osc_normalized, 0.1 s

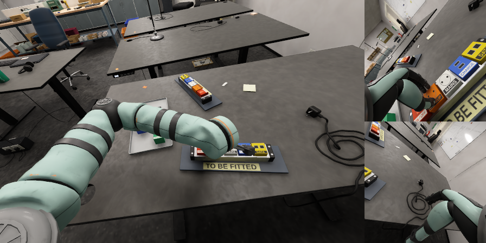R 514 -258 181, 0 0 -100, 100 0 0, 81, tips 13 -10 103, 18 89 104, 3 90 105. L 508 103 67, 0 0 -100, -94 -34 1, 21, tips 12 -22 104, 18 -56 105, 4 -55 105. Base. Camera 228 38 501, 58 37 -73, 42 -90 -13

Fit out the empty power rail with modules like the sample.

[0.000, 0.000, 0.000, 0.000, 0.000, 0.000, -1.00, 0.000, 0.000, 0.000, 0.000, 0.000, 0.000, 0.000, 0.000, 0.000, 0.000, 0.000, 0.000, 0.000, 0.000, 0.000, 0.46, 0.002, -0.006, -0.004, 0.000, 0.000, 0.000, 0.000, 0.000, 0.000, 0.000, 0.000, 0.000]
